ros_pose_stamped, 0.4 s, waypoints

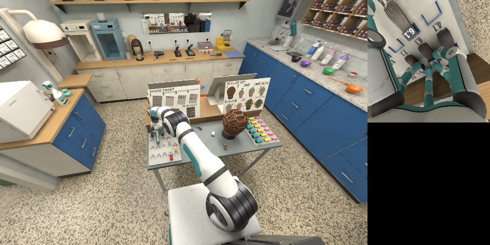R 713 271 35, 0 1 -100, 100 -1 0, 89, tips 0 -119 127, 25 -7 146, 10 14 141, -13 18 147, -25 -8 147. Base. Head -11 48. Camera 19 173 906, 65 -13 -75, -19 -98 0
pose: {position: {x: 0.7134, y: 0.2707, z: 0.0353}, orientation: {x: -0.711, y: -0.704, z: -0.003, w: 0.000}}
gripper: {position: 0.0892}
thumb: {thumb_x: 0.0000, thumb_y: -0.1186, thumb_z: 0.1271}
index: {index_x: 0.0252, index_y: -0.0074, index_z: 0.1461}
middle: {middle_x: 0.0102, middle_y: 0.0135, middle_z: 0.1414}
ring: {ring_x: -0.0126, ring_y: 0.0184, ring_z: 0.1469}
little: {little_x: -0.0252, little_y: -0.0079, little_z: 0.1467}
base: {forward: 0.0000, left: 0.0000, turn_left: 0.000}
head: {pan: -0.188, tilt: 0.841}

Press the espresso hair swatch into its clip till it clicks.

pose: {position: {x: 0.7114, y: 0.2681, z: 0.0247}, orientation: {x: -0.711, y: -0.703, z: 0.002, w: 0.000}}
gripper: {position: 0.0947}
thumb: {thumb_x: 0.0000, thumb_y: -0.1186, thumb_z: 0.1274}
index: {index_x: 0.0253, index_y: -0.0070, index_z: 0.1459}
middle: {middle_x: 0.0097, middle_y: 0.0212, middle_z: 0.1445}
ring: {ring_x: -0.0128, ring_y: 0.0184, ring_z: 0.1468}
little: {little_x: -0.0265, little_y: -0.0088, little_z: 0.1464}
base: {forward: 0.0001, left: -0.0001, turn_left: -0.001}
